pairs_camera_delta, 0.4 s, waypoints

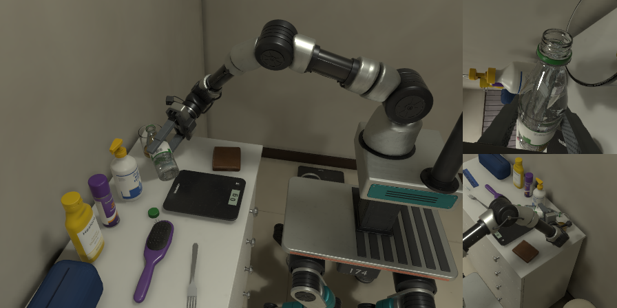R -228 5 1045, -49 77 -40, 18 54 82, 58. Camera 772, 1 -76 -65

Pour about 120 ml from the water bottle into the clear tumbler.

position x=+1 y=-10 z=-8 rotation rx=-5.1 ry=+1.4 rz=-1.9 grip=-4
